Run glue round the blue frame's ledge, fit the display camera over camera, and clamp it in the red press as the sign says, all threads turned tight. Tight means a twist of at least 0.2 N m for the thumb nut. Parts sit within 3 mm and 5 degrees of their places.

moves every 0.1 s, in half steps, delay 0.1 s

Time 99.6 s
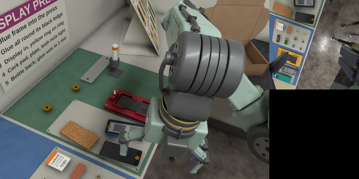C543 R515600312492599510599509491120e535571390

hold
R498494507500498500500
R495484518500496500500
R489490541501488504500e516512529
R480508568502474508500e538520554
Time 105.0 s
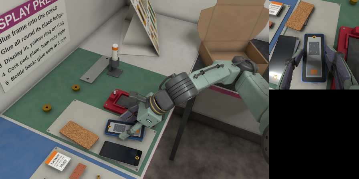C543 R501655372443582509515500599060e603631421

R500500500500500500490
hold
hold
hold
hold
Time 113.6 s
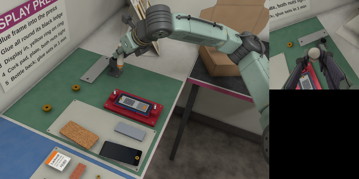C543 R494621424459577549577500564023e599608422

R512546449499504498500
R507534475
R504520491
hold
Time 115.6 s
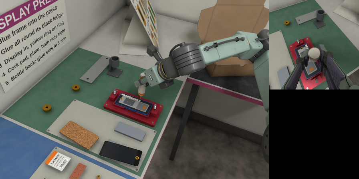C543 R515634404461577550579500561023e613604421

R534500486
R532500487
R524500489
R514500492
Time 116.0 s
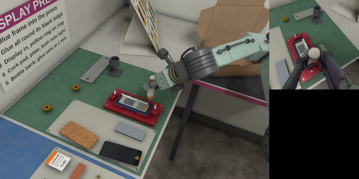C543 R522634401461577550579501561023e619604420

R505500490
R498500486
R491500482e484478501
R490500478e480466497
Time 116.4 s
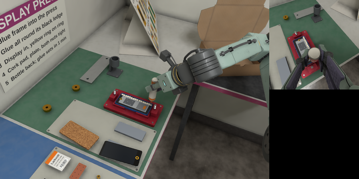C543 R523634398461578550579501561023e619604420

R489500476e480464497
R489500476500500500500e478466496
R489500476e477474498
R491500477
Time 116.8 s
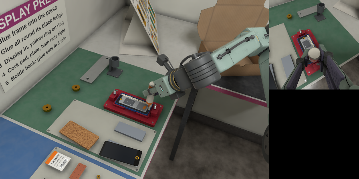C543 R520634393461577550579500561023e615596419

R493500481
R492500486
R490500495
R486500502
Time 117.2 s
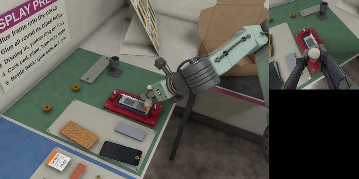C543 R518634390461577550579500561023e610593419

R478500510
R470500513
R466498514
R463498517
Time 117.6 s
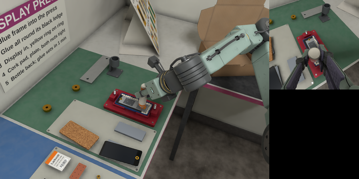C543 R513634392461578550579500561023e606593419

R463500517
R463500517
R463500517
R465500516
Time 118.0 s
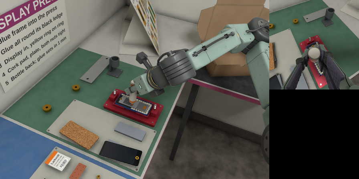C543 R505634395461578550579500561023e601594419

R463498517
R463500515
R465500514e479496498
R470500513e482494497
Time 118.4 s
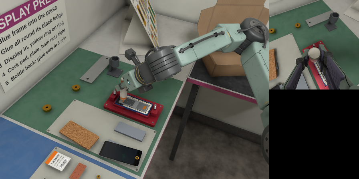C543 R495634399461578550579500561023e594594419

R478498510
R483498507
hold
R498500501
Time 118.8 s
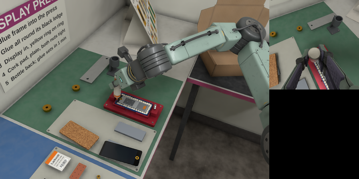C543 R492634401461578550579500561023e592593419

hold
hold
R502500508
R506500513
R509500518
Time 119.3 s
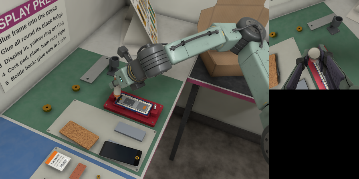C543 R492634402461577550579500561023e592594419

R510498522
R511498524
R512500526
R511500524
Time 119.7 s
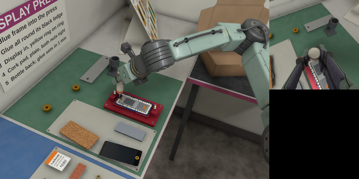C543 R495634407461577550579500561023e597595420

R510500522
R507500519
R506498515
R505484509
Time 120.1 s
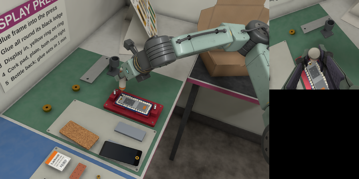C543 R496634411461577550579500561023e601596420

R500468508
R494456529502498499500
R486448554502496499500e509482495
R482450574500494500500e510490497
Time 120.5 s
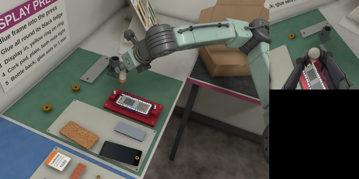C543 R496626416461577550578500562023e602594420

R479454585500492500500e508498500
R478464591500492500500e504502501
R478472591502492501500e496504501
R479484587502492501500e490510503
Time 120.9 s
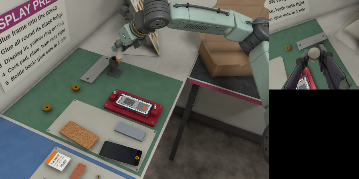C543 R491617435458578547575500567023e603593419

R481496580e488512503
R487510556500498500500
R492518529
R497514511
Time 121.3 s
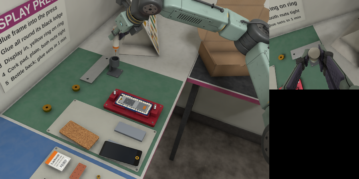C543 R488618450457578546572500569023e601596420

hold
R500500500502500501500
R500500500
hold
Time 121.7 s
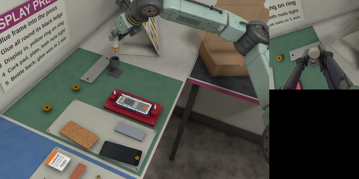C543 R487618451456577546572499569023e601596420

R500502500
R499516498498498501500
R499534498
R500550500
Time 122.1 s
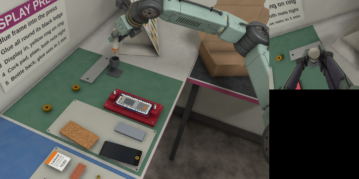C543 R487621450456577546572500570023e601597420

R500556500
R500554500
R500546500e507516502
R499536498
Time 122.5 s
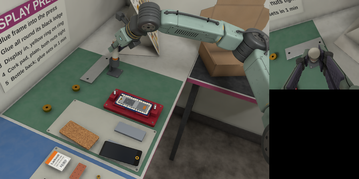C543 R487634451456577546572500570023e603604422

R500526500
hold
R500504500
hold
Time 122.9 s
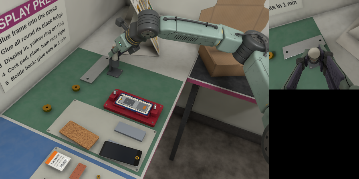C543 R487637451456577546572500570023e603606422

hold
R500502500499500498522
hold
hold
hold
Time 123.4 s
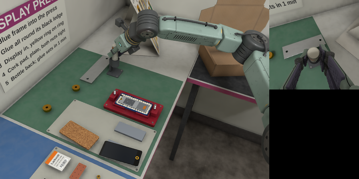C543 R487637451456578546572499570031e603606422

hold
hold
hold
hold
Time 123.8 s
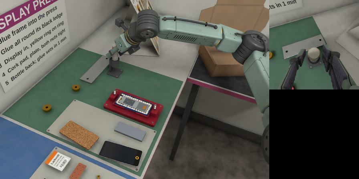C543 R487637451456578546572500570045e603606422

hold
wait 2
R508486491
R515470481
R525454464
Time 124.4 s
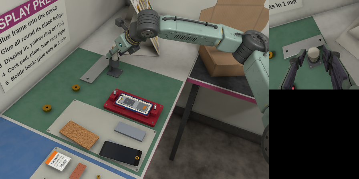C543 R488636450456578545572500570045e604605422

R530450446499498496500
R527462421495494491500
R521480405494492485500e496462493
R512494397492488479500
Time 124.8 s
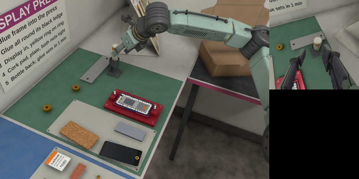C543 R494627438458579544570498571045e607600421

R510500395489486476529
R509506391487484475500
R507510392487482475500e455478494
R505512393485480475500e448480492
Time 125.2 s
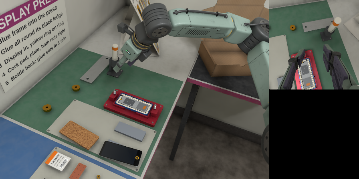C543 R497626415467588534562493578052e601593419

R505516393484480473500e441488492
R504520391482480474500e437496491
R503522393483480476500e437500491
R503526393483480478500e434502488
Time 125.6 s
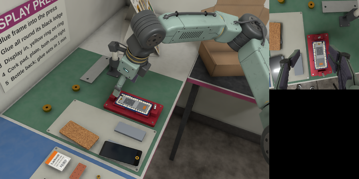C543 R498630392481596520549492587074e589590418

R501530394484480480500
R501534396484482482500
R502538399485484484500
R500544413487488489500e448518486
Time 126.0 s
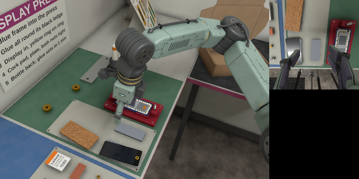C543 R498636369494600507534495594074e575592415

R500546427490492493500
R501544452
R500534477
R500518494
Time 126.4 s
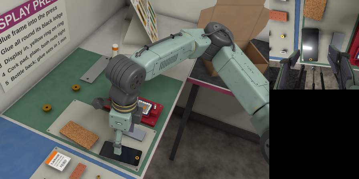C543 R498646353500600500528500596074e565596412

hold
hold
hold
R504512499
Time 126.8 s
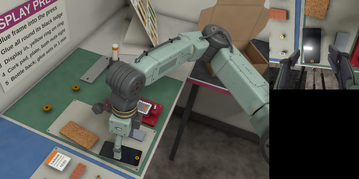C543 R498648352500600500528500596074e565598412

R509524495
R507530496
R504530499
R502526499e503508503
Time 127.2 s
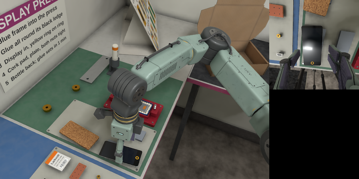C543 R500653351500600500528500596074e565600413

R500520500e500502500
hold
hold
R500500500
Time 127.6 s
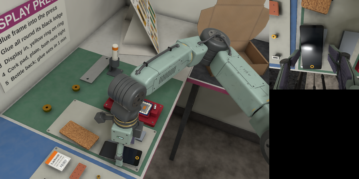C543 R500657351500600500528500596074e565601413

hold
R500500500500500500478
hold
hold
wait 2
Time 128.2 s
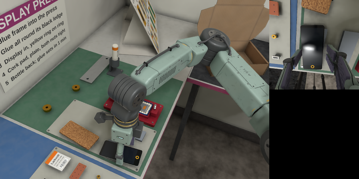C543 R500657351500600500528500596057e565602413

hold
hold
hold
hold
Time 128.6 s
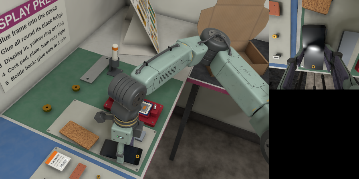C543 R500656351500600500528500596052e565601413

hold
R501500502502500499514
R501496502
R500496500500500500500
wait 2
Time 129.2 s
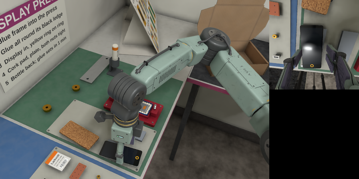C543 R500656351500600500528500596066e565601413

hold
hold
R511500495
R520500488
R514502492
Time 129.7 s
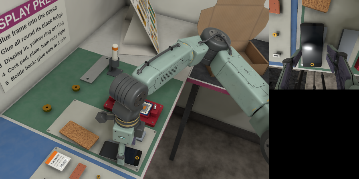C543 R501656351500600500528500596067e566601414

hold
R500506500
R500508500
R500506500
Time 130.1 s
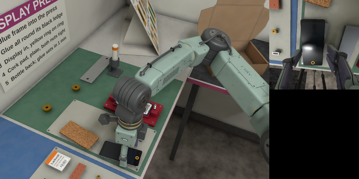C543 R503657350500600500528500596066e566602414

hold
hold
R500498500500500500486
hold
hold
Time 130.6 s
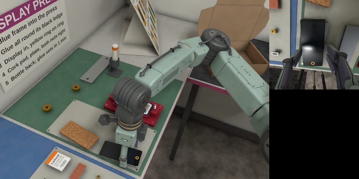C543 R503657350500600500528500596066e566602414

hold
hold
hold
R500500500500500500495
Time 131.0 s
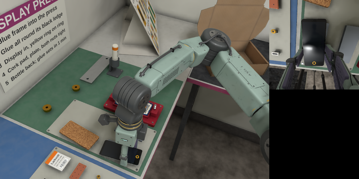C543 R503657350500600500528500596056e566602414

hold
hold
R499480502
R500462506500506500500
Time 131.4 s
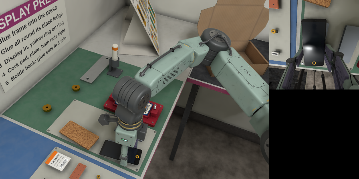C543 R503656350500600500528500596056e566602414

R500456523500532500500e519468501
R501460539500558500500e530464504
R501468546500572500500e535470507
R500476544500576500500e533474505
